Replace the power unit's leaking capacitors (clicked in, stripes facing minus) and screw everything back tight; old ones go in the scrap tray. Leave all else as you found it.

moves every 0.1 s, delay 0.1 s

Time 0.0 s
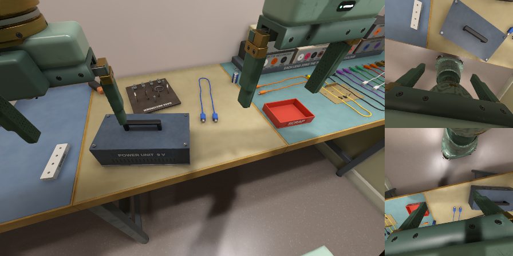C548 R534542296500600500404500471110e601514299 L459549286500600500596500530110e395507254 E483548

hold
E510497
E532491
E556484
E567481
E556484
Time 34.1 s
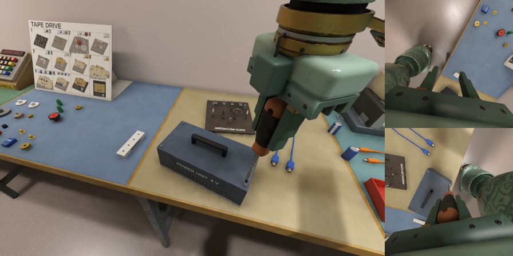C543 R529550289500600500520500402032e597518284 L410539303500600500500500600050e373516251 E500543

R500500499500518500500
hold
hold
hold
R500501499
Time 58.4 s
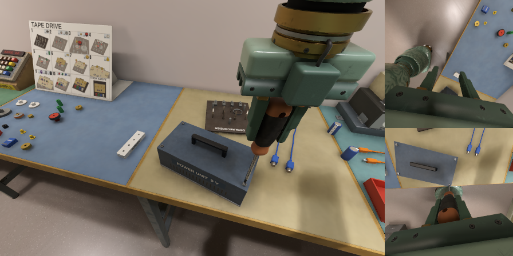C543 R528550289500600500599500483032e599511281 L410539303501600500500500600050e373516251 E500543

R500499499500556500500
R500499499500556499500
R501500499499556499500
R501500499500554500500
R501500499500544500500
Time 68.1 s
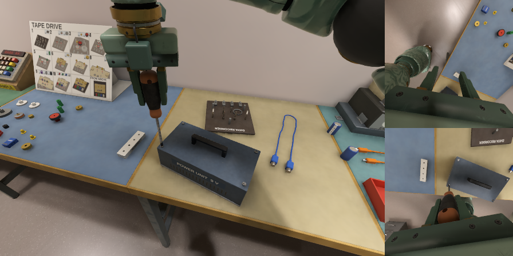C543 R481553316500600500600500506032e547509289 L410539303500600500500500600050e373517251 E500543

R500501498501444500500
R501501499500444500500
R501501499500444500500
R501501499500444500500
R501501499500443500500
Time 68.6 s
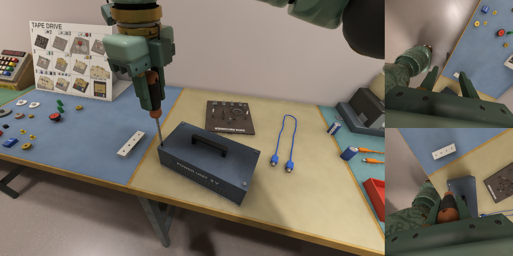C543 R481553316500600500539500592032e548507288 L410539303501600500500500600050e373517251 E500543

R501501500500443500500
R501501500500444500500
R501501500500444500500
R500501500500444500500
R500501500501444500500
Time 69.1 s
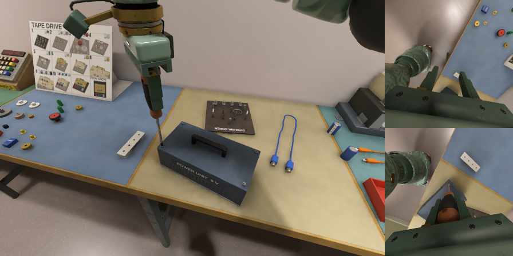C543 R481553316499600500443500582032e548505287 L410539303501600500500500600050e373517251 E500543

R500501500501445500500
R501501500500455500500
R500500500500467500500
R500496500500482500500
R500492499500495500500
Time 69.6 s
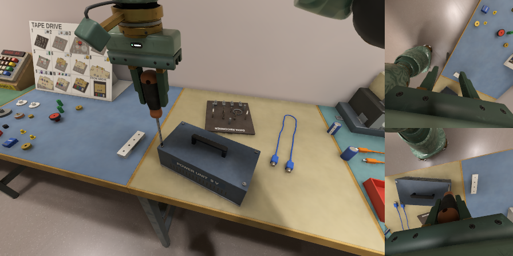C543 R481553316500600500402500521032e548504286 L410539303501600500500500600050e373517251 E500543

R501492499500510500500
R500496499500523500500
R500499500500538500500e501504502
R500500499500549500500
R500499499500555500500
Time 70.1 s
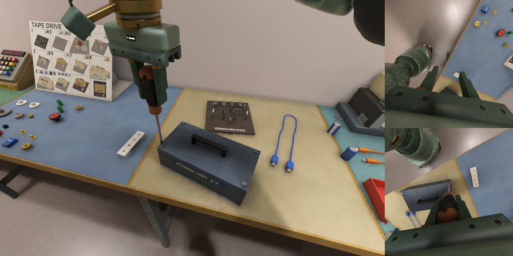C543 R481551316500600500411500545032e547503286 L410539303501600500500500600050e373516251 E500543

R500499499500556500500
R500499499500556500500
R500500499500556500500
R500499499500556500500
R499499499500556500500
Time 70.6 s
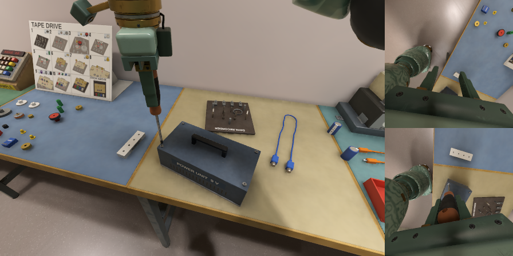C543 R481551315500600500500500600032e547504286 L410539303500600500500500600050e373516251 E500543

R499499500500556500500e500507503
R500499500499556501500
R500500500499556501500
R500499500500555500500
R500499499500555499500
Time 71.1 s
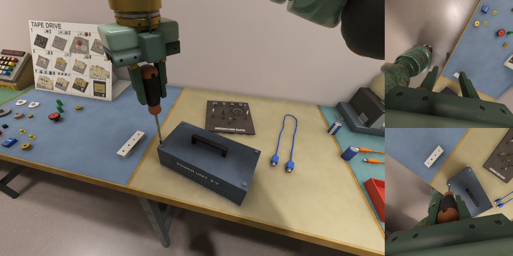C543 R481550316499600500579501561032e547507288 L410539303501600500500500600050e373516251 E500543

R500499500500556500500
R500500500499556500500
R501500500499556500500
R501500500500556500500
R501499499500556500500
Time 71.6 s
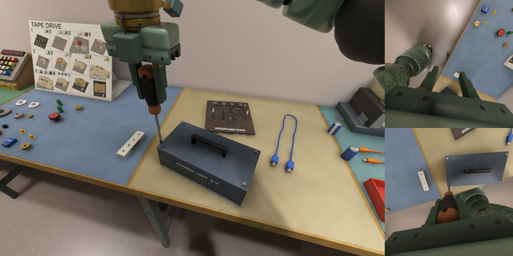C543 R481550316500600500590500457032e547508288 L410539303501600500500500600050e373516251 E500543

R501499499499556500500
R501499499499556500500
R500500500499556500500
R500499499500554500500e500509504
R501499499500545500500
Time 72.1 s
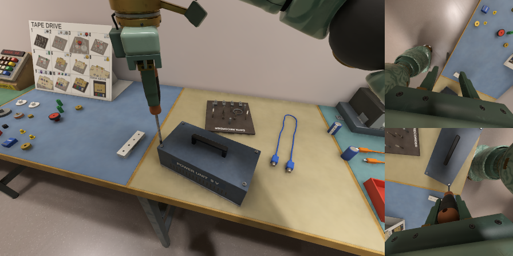C543 R481550316499600500511500401032e547510289 L410539303501600500500500600050e373516251 E500543

R501500499500533500500
R501500500499518500500
hold
R500499499
hold
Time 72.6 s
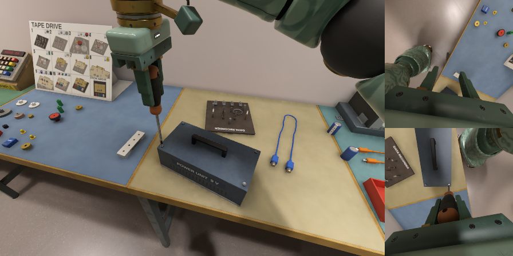C543 R481551316499600499471499404032e547513291 L410539303501600500500500600050e373516251 E500543

hold
R500501499
R500503499
R500505500
R500506500501499500500
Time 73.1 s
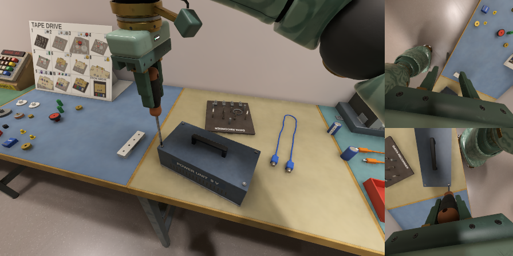C543 R481552316499600500471499404032e547513291 L410539303501600500500500600050e373516251 E500543

R501504499501489500500
R500502499500477500500
R500502500500462500500
R500501500500450500500
R500501500500445500500
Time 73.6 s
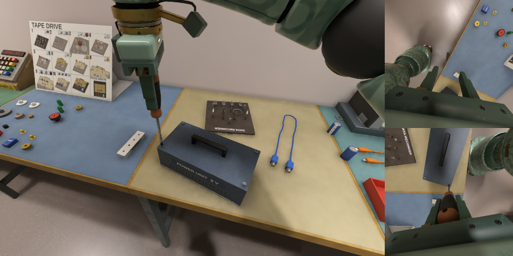C543 R481553316499600500511500401032e548513291 L410539303500600500500500600050e373517251 E500543

R499501499501444500500
R499501499501443500500
R499501499501443500500
R500501500500443500500
R500501499501443500500
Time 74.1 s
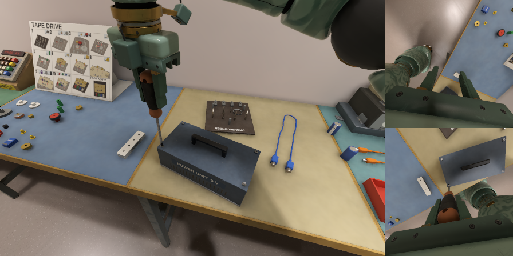C543 R481553316500600500585500447032e548510290 L410539303500600500500500600050e373517251 E500543

R500501499501443500500
R500501499501443500500
R500501499500444500500
R500501499500444500500
R500501499500443500500
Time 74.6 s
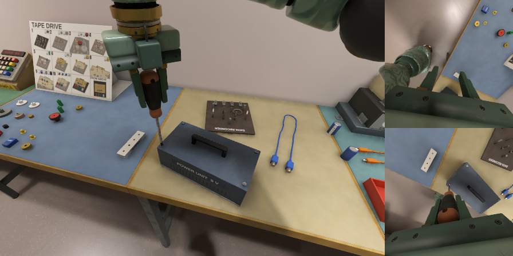C543 R481553316500600500585500553032e548507288 L410539303501600500500500600050e373517251 E500543

R500501499501443500500
R500501499501443500500
R500501500500443500500
R500501500500443500500
R501501500500444500500
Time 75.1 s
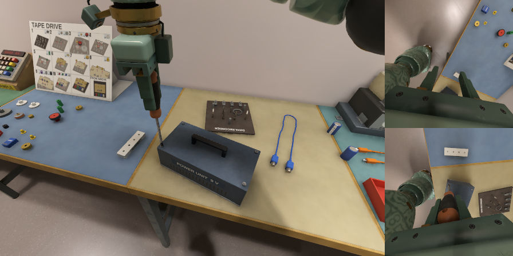C543 R481553316500600500500500600032e547505287 L410539303500600500500500600050e373517251 E500543

R501501499501444501500
R501501499500443500500
R500501500500443500500
R500501500500445500500
R500501500500454500500
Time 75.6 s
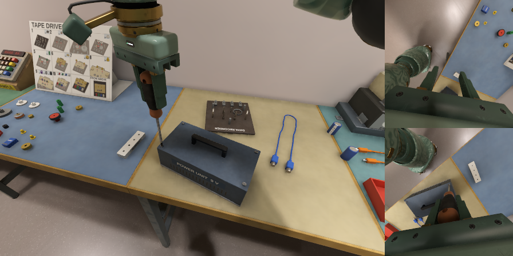C543 R481553316500600500416500554032e548504287 L410539303501600500500500600050e373517251 E500543

R500500500500466500500
R500496500500482500500
R500492499500495500500
R500492499500510500500
R500496499500523500500
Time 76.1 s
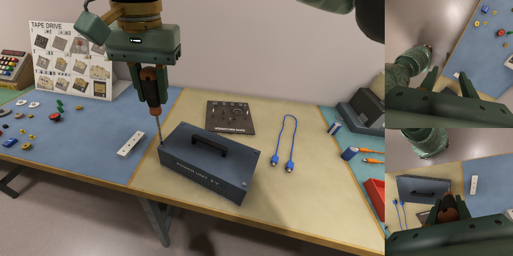C543 R481551316500600500402500518032e547503286 L410539303501600500500500600050e373516251 E500543

R500499499500538500500e502504502
R500500499500549500500
R500500499500555500500
R500499499500556500500
R500499499500555500500
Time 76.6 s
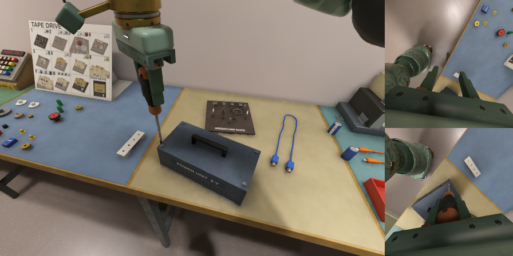C543 R481550315500600500443500582032e547504286 L410539303500600500500500600050e373516251 E500543

R500499500500555500500
R500499500500556500500
R499499499500556500500
R499499499500556500500
R500499500500556500500
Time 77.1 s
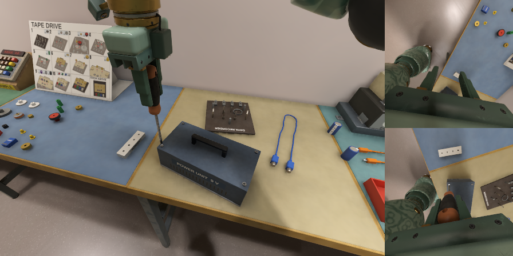C543 R481550316500600500530500596032e547504286 L410539303500600500500500600050e373516251 E500543

R500500500500556501500e500505504
R500500500500556501500
R501500500499556500500
R501499499499556500500
R500499499500556500500
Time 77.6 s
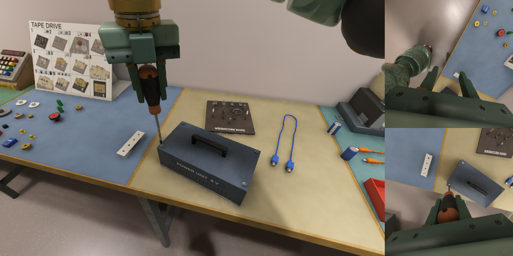C543 R481550316500600500599501516032e547506287 L410539303501600500500500600050e373516251 E500543

R501499500500556500500
R501499500499556500500e499505503
R501499500499556500500
R500500499499556499500
R501500499500556499500
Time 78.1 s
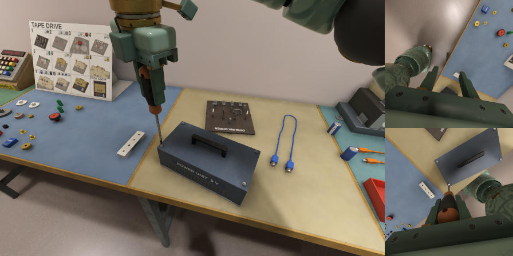C543 R481551316500600500566500425032e547508289 L410539303501600500500500600050e373516251 E500543

R501500499500556500500
R501499499500554500500e501509504
R501499499499544500500
R500499499499532500500
R500499499500518500500
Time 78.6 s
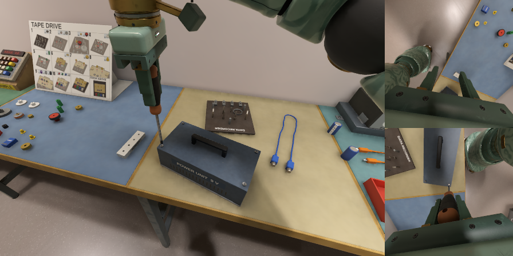C543 R481550316500600500482500402032e547511290 L410539303501600500500500600050e373516251 E500543

R500499499
hold
R500499500500500500500
hold
R500501499
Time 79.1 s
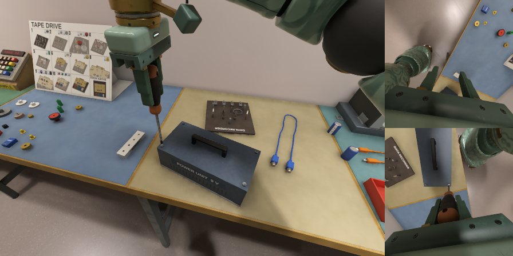C543 R481550316500600500471500404032e547512290 L410539303501600500500500600050e373516251 E500543

R500503499
R500505500
R500506500500498500500
R501505499500489500500
R501502499501477500500
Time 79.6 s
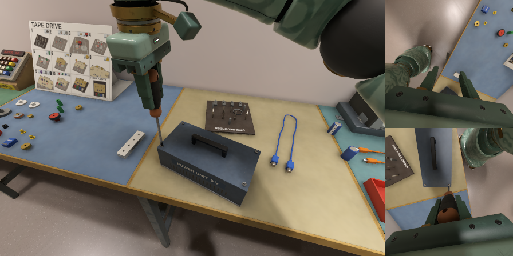C543 R481552316500600500472500404032e547513291 L410539303501600500500500600050e373516251 E500543

R500502500500462500500
R500502500500450500500
R499502500500445500500
R499502499501444500500
R499502499501443500500
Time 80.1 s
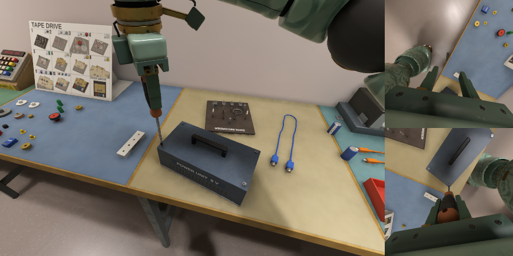C543 R481552316499600500540500408032e548511290 L410539303500600500500500600050e373516251 E500543

R500502499501443500500
R500501500500443500500
R500501500500443500500
R500501499501443500500
R500501499501443500500
